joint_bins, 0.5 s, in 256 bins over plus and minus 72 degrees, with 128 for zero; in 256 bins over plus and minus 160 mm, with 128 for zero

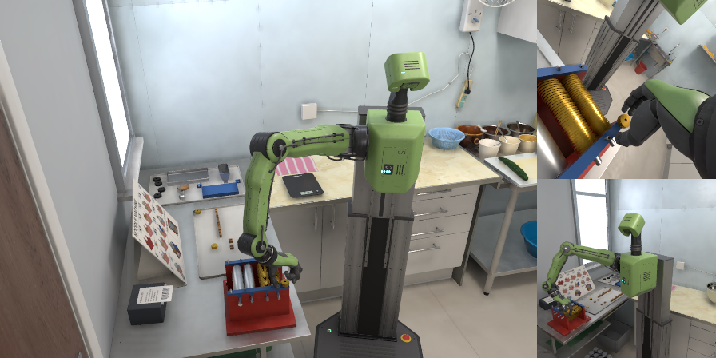R joints -65 141 86 60 17, 409 -332 999, 6 8 -100, -64 77 2, 41, tips 15 16 124, 24 71 125, 6 73 125, -10 40 66. Torso joints 803. Base. Camera 1461 -191 1973, -86 -15 -49, -15 99 -3

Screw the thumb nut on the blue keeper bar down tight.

128 128 127 129 125 62 128 128 129 128 122 129 128 123 129 128 127 129 128 128 128 128
